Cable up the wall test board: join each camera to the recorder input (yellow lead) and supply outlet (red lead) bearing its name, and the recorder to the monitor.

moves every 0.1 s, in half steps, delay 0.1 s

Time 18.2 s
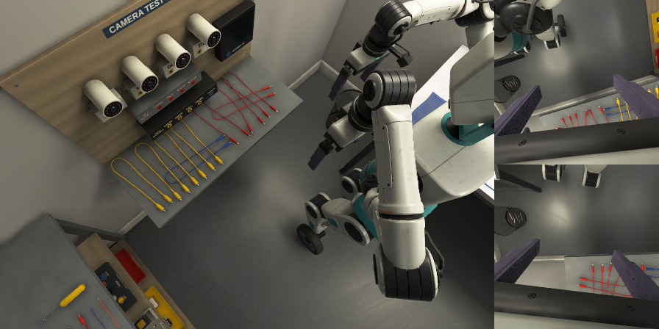C570 R592681383500600500417500445128e661625410 L564656316500600500417500445128e571616246

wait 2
L497500503503498497500
L494502506506494494500
L488504508512492490500
L485506513514488485500
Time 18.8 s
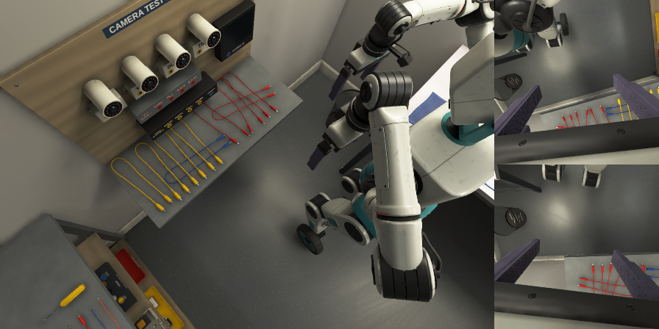C570 R592681383500600500417500445128e661625410 L563656316503600503418504443128e570617245

L482508516517484482500
L477510522520482477500e458544486
L473512527521480473500e448554489
L470514532522478468500e447560491
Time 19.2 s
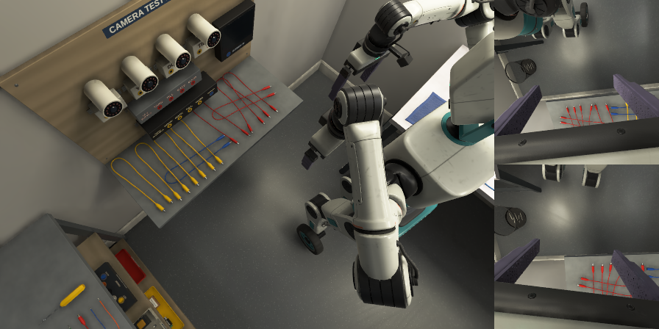C570 R592681383500600500417500445128e661625410 L559658320515597516426522436128e564624242

L468518537522476464500e446566494
L467522544521474458500e443572499
L467526550519476454500e442578507
L470530557514476452500e440584516
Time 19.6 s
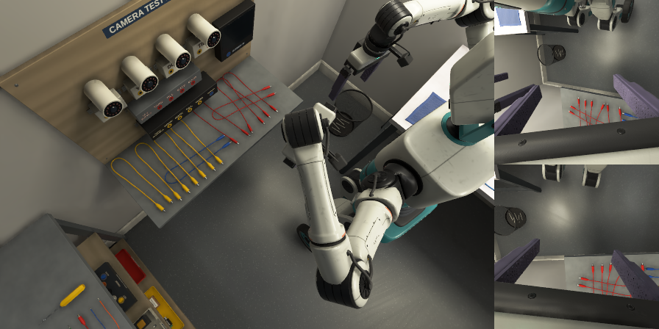C570 R592681383500600500417500445128e662625410 L552662328537586536449551431128e551638241

L474536565511478448500e441586526
L479540574507480448500e445588534
L485544582503482447500e447588546
L496548589496484447500e451588557
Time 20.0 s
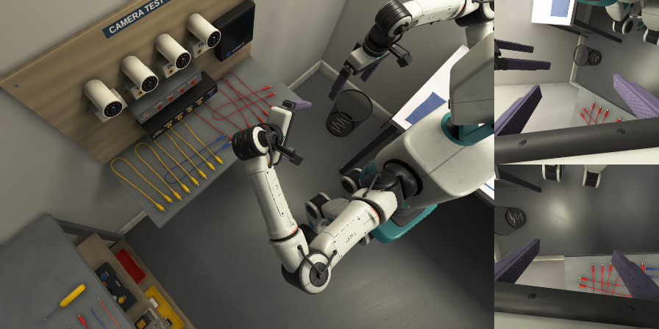C570 R592681383500600500417500445128e662625410 L546669342559563551485570430128e539657247

L508550594492488446500e455584564
L519552597489492449500e464576572
L531554599483496453500e470564578
L541560600479496458500e477562582
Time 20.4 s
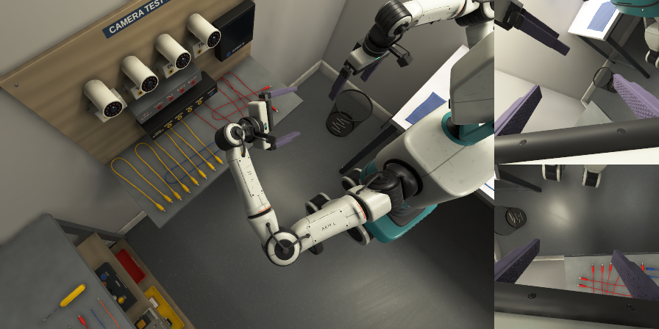C570 R592681383500600500417500445128e661625410 L548680362576538553520564426128e529676262

L550566600474498464500e484554584
L557574596468500470500e489546587
L561576590466500479500e494536588
L566576580466500485500e499528580
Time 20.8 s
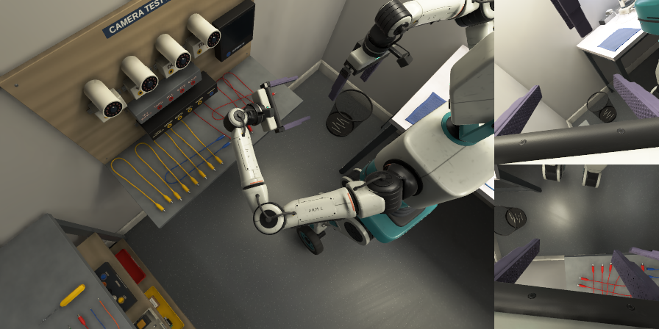C570 R592681383500600500417500445128e661625410 L559694384585525547535540415128e525688281

L569570567468502491500e503520572
L565564555471502494500e505514565
L560558546476502497500e507510556
L554550538479502500500e508506552
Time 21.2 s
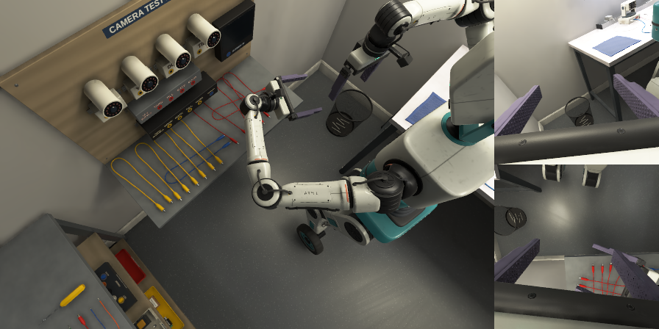C570 R592681383500600500417500445128e661625410 L574710399588528538536515408128e526694299

L544540528482502501500e507504544
L535530519486502502500e506502532
L522522512492500500500e504500520
L512512507496500501500
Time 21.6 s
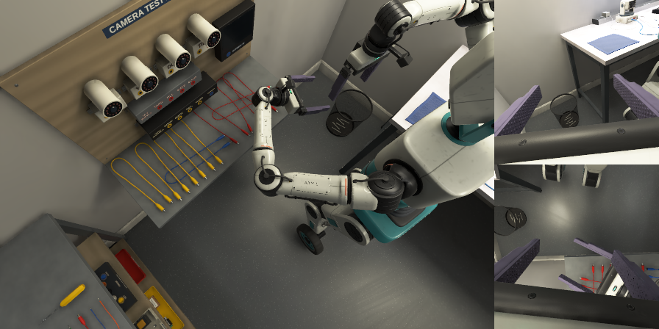C570 R592681384500600500417500445128e661625410 L584719406589533532534502406128e527695309

L505504503
hold
hold
R505506509504514501460 L512490484500500500460
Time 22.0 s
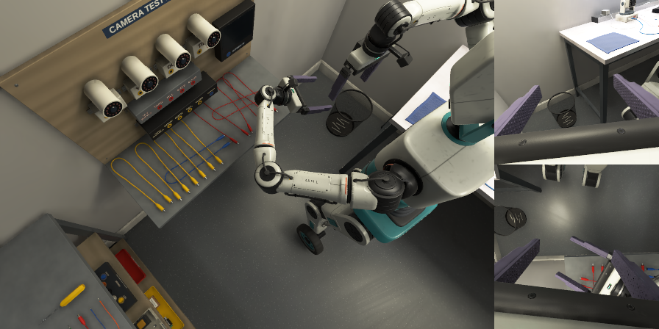C570 R592681383500600500417500445128e661625410 L586721407588534531533500406128e528695310

R512514517509528501460 L526480469500500500460
R518522524513542500460 L531476465500500500460
R521526529515552502460 L529478470
R523528533518556503460 L517488482
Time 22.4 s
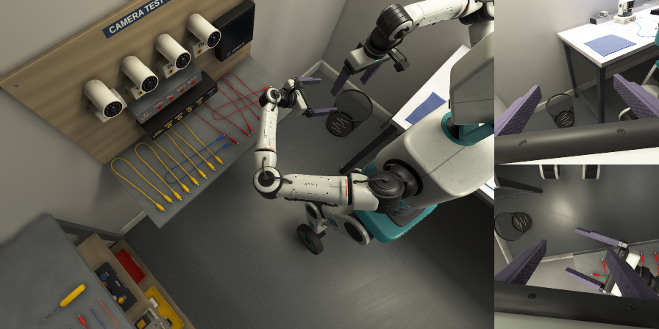C570 R594684387500600506408502462094e664623411 L590717401588535532534500406128e526693305

R523528535518558503460 L506496492499500498460
R523528535516558505460e515480489 L499500498499500498460
R523528533514556506460e515480489 L500500500500500500460
R524526530513556509460 L501498502500502500477
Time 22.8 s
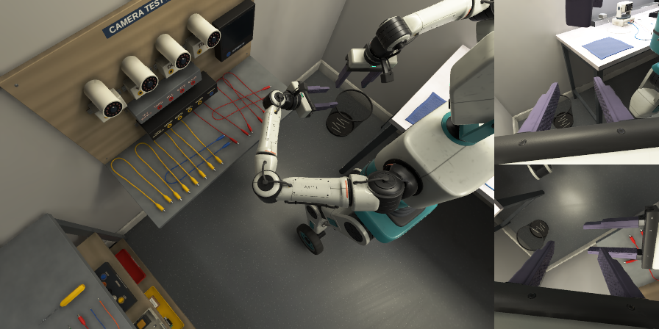C570 R599689393502599517400503499078e667620409 L592716399588534532534500406061e526693302

R524528530511556509478
R522530531509556510500 L500500500500500500500
R520530530508558512500
R518532526507558515500
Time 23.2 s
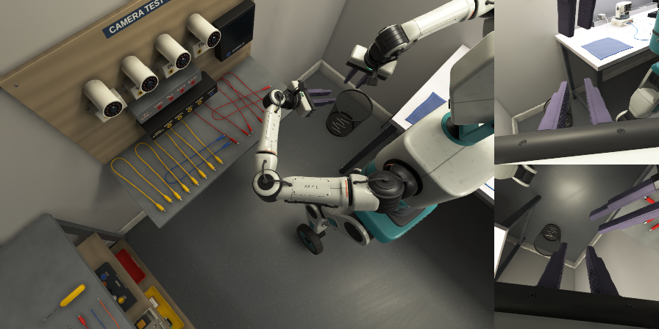C570 R604697401506597525411493545026e670617409 L593715399589534531533500406028e526693303

R518534524504558513500e511492496
R518534524502558514500
R515534521500556515500
R512534519498556513500
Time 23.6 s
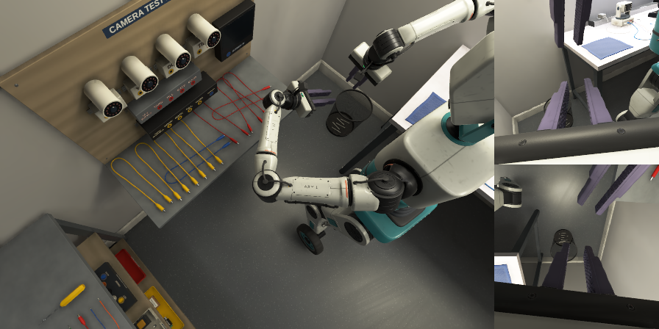C570 R608704406507596526440483578026e673616408 L593716399589534531534500406028e526693303

R512536517498558513500
R509538514496558514500
R505538511493556512500
R503538510491556513500e502506508
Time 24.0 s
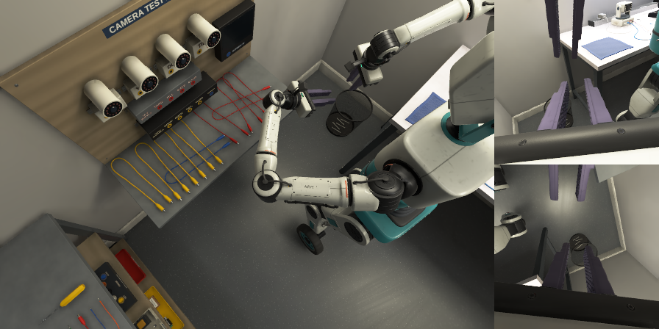C570 R611712410507598521481481596026e674617411 L592715399589534531534500406028e526693303

R501538510491558513500
R502536508491558511500
R502536506488558510500
R500536506488558510500
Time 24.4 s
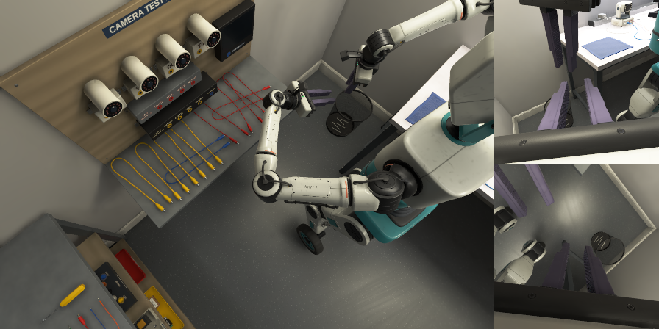C570 R612720412505599512525487596026e674619413 L592715399589534531534500406028e526693303

R498536507488554510500e511526528
R499528504490544509500e513528529
R499522504494534506500e511524524
R499512502497518503500e506514513
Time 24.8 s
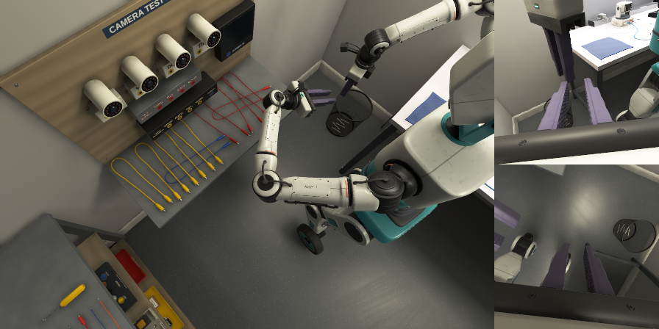C570 R611728413501600501561498579026e677624418 L592715399589534531534500406028e526693303

Re501504504
R500498500500500500500
hold
hold
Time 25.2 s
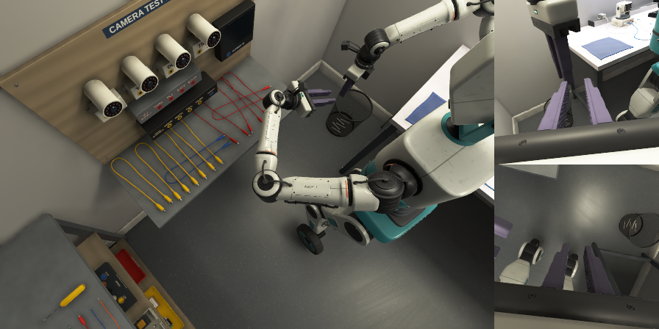C570 R611729414500600500567500574026e677626420 L593715399589534531534500406028e526693303

B500500504
B500500510
R499500498 B500500518
B500500525
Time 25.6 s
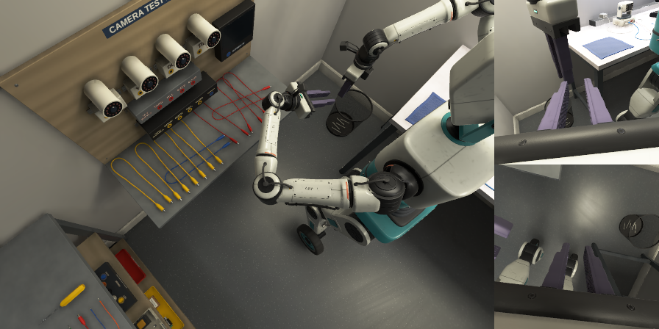C570 R610729413500600500566500575026e676626420 L592716398588534533535500406028e526693301

B500500532
L498500499 B500500538
B500500545
B500500551
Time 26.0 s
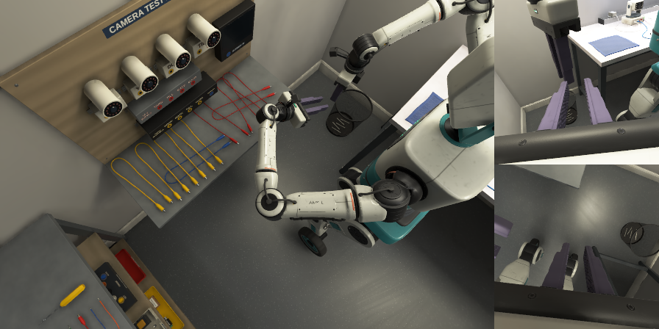C570 R601729408500600500559500581026e666626421 L584715392585534541543500410028e528693289

B500500557
R499500498 B500500562
B500500567
B500500571
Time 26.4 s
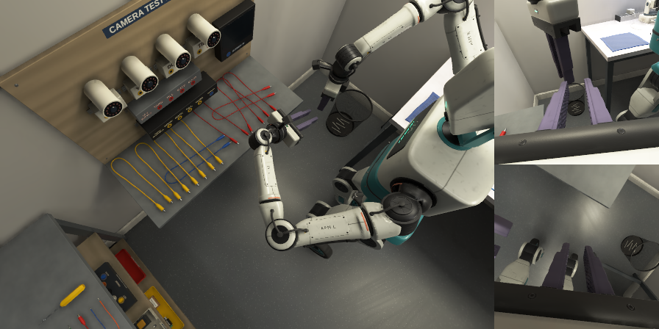C570 R584729395500600500542500591026e648626421 L571716376575534556560500420028e534693267

B500500575
B500500578
B500500580
B500500582
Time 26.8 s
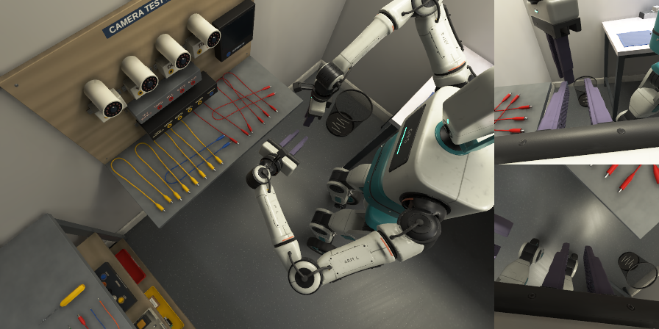C570 R568729377500600500520500598026e625626417 L559716355560534572577500436028e549693241

B500500583
R499500498 L499500498 B500500583
B500500583
R500500500 B500500583
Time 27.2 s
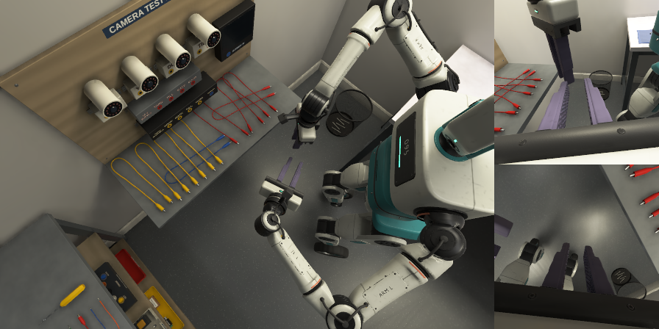C570 R556729352500600500495500600026e601626405 L553716329540534585590500457028e571693216

B500500581
B500500579
L501500502 B500500577
B500500573
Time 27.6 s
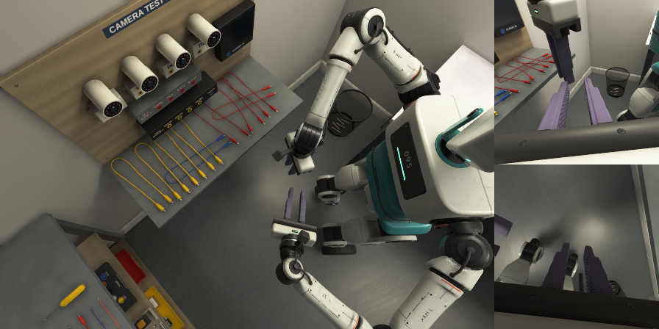C570 R550729327500600500471500596026e580626389 L553716303518534592598500481028e598693198

B500500569
B500500565
B500500560
B500500554
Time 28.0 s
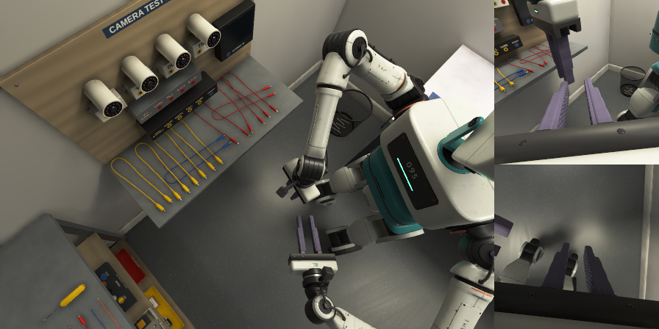C570 R550729307500600500453500588026e567626371 L557716284501534594600500499028e625693189

B500500548
L501500502 B500500543
R499500502 B500500536
B500500529
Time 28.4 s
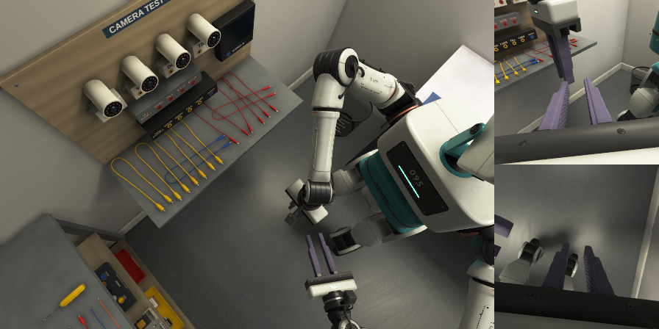C570 R553729289500600500439500580026e559626357 L564715268485534593599500516028e644693185

B500500522
B500500515
L499500502 B500500507
B503500502
